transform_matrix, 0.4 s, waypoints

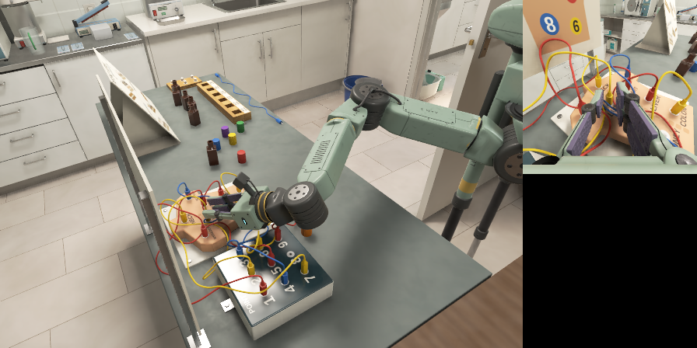R 880 -290 79, 51 -77 -39, -83 -56 2, 20. Base. Camera 1032 283 611, -35 -71 -60, -87 49 -7
matrix: 0.231 -0.829 0.510 0.880 -0.311 -0.559 -0.769 -0.290 0.922 0.019 -0.387 0.079; gripper: 0.020
base: 0.000 0.000 0.000

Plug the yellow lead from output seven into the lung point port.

matrix: 0.340 -0.800 0.494 0.817 -0.433 -0.599 -0.673 -0.302 0.835 0.015 -0.550 0.135
